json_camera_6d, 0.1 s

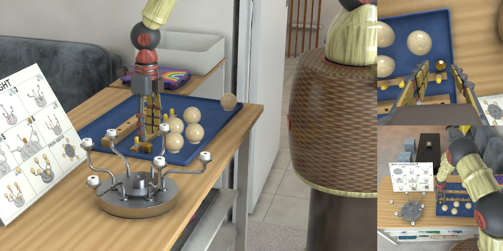R -117 17 1799, 0 93 36, -45 32 -83, 52. Base. Camera 1602, 0 -93 -36
{"arm": {"position": [-0.117, 0.017, 1.799], "rotation": [0.891, 0.167, -0.421, -0.453, 0.322, -0.831], "gripper": 0.052}, "base": [0.000, 0.000, 0.000]}

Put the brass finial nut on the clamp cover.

{"arm": {"position": [-0.117, 0.023, 1.801], "rotation": [0.799, 0.220, -0.559, -0.601, 0.289, -0.745], "gripper": 0.042}, "base": [0.000, 0.000, 0.000]}
